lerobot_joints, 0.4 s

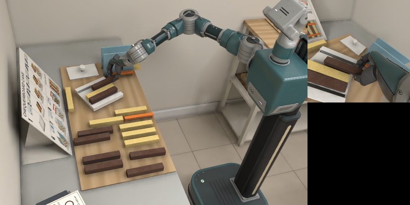R joints 84 65 -96 91 46 -74 113, 611 -420 72, 25 8 -96, 33 -94 1, 17, tips 15 29 124, 23 60 125, 6 62 124, -10 43 56, -22 42 51. Torso joints 637. Base. Camera 907 832 1128, -29 -67 -68, -95 31 10
{"j1.pos": 84.5, "j2.pos": 64.6, "j3.pos": -95.9, "j4.pos": 91.4, "j5.pos": 46.3, "j6.pos": -74.4, "j7.pos": 112.7, "grip.pos": 18, "thumb_x.pos": 14.8, "thumb_y.pos": 29.3, "thumb_z.pos": 123.8, "index_x.pos": 23.2, "index_y.pos": 60.4, "index_z.pos": 125.4, "middle_x.pos": 6.0, "middle_y.pos": 61.8, "middle_z.pos": 124.5, "ring_x.pos": -9.7, "ring_y.pos": 43.2, "ring_z.pos": 55.8, "little_x.pos": -21.9, "little_y.pos": 41.8, "little_z.pos": 50.9, "t1.pos": 636.6, "forward.pos": 0.0, "left.pos": 0.0, "turn_left.pos": 0.0}

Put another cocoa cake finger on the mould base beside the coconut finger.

{"j1.pos": 82.4, "j2.pos": 64.1, "j3.pos": -96.2, "j4.pos": 91.0, "j5.pos": 44.9, "j6.pos": -73.1, "j7.pos": 114.7, "grip.pos": 2, "thumb_x.pos": 15.3, "thumb_y.pos": 38.0, "thumb_z.pos": 121.3, "index_x.pos": 22.6, "index_y.pos": 55.8, "index_z.pos": 124.3, "middle_x.pos": 5.9, "middle_y.pos": 59.2, "middle_z.pos": 123.6, "ring_x.pos": -9.8, "ring_y.pos": 43.4, "ring_z.pos": 55.6, "little_x.pos": -21.6, "little_y.pos": 41.8, "little_z.pos": 50.9, "t1.pos": 636.7, "forward.pos": -0.1, "left.pos": 0.1, "turn_left.pos": 0.0}
